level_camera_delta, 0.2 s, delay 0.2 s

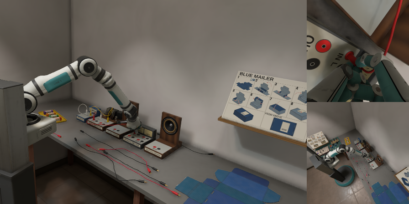R -71 711 1556, 12 78 61, 72 -49 49, 22, tips 0 23 109, 7 -3 143, -16 -18 81, -6 7 143, -16 -5 147. Base. Camera 787, 3 30 95, 100 -9 0

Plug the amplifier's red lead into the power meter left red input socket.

R500499500500500500504t500505491i506498501m503502511r496504500l500500500 B500500500
